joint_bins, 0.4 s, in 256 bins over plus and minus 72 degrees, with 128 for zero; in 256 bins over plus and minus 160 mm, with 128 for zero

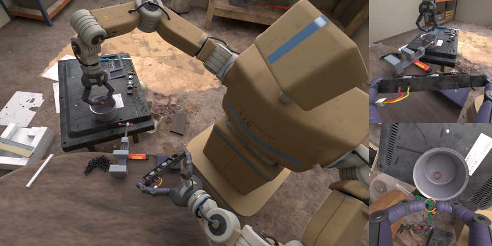R joints 154 53 -137 70 -75 32 -80, 515 -499 520, 11 14 -98, -99 -6 -12, 14, tips 0 -16 130, 0 15 130. L joints 90 10 -47 89 -65 0 152, 492 -104 585, 1 -91 -41, -100 -1 0, 126, tips 0 88 137, 0 -85 138. Torso joints 13. Camera 624 52 1121, -45 -37 -82, -76 64 13

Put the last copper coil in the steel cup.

118 131 125 122 136 127 122 0 128 128 128 128 128 128 128 128 128 128 128 128 128 255 128 128 128 128 128 128 128
